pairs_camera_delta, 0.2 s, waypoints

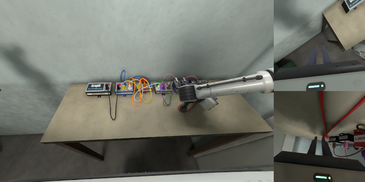R 404 33 535, 81 8 58, -36 -71 60, 20. L -561 -7 386, 7 52 85, 92 30 -25, 21. Base. Head -2 50. Camera 1338, 0 -65 -76

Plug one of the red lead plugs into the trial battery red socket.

R: position x=+4 y=+2 z=+4 rotation rx=+0.0 ry=+0.1 rz=+0.1 | L: position x=+0 y=+0 z=+0 | base forward=+0 left=+0 turn_left=+0.0
